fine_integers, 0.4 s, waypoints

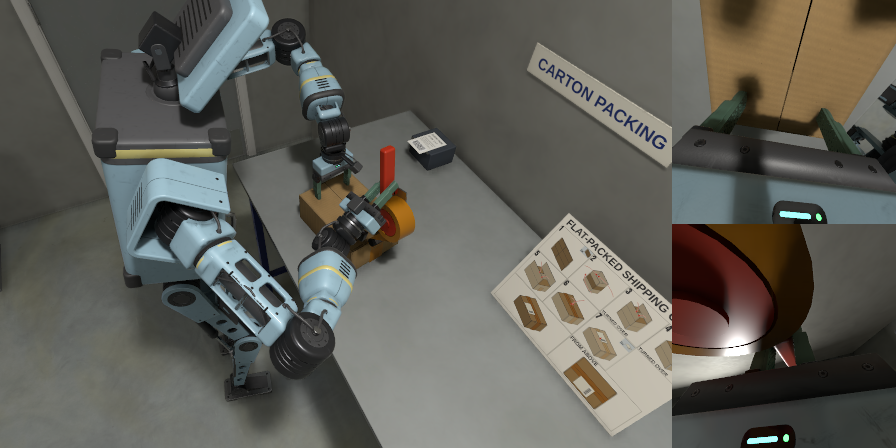R 479 -173 306, 81 38 45, -33 92 -20, 22. L 396 31 117, 0 0 -100, -94 -35 0, 95. Base. Camera 123 -887 1066, 20 62 -76, 96 -27 2
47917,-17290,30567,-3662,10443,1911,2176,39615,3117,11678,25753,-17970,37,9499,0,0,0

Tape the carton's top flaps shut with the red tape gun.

46860,-14072,30803,-5015,10053,1034,0,39543,3232,10887,25740,-17962,-51,9590,5,-16,1
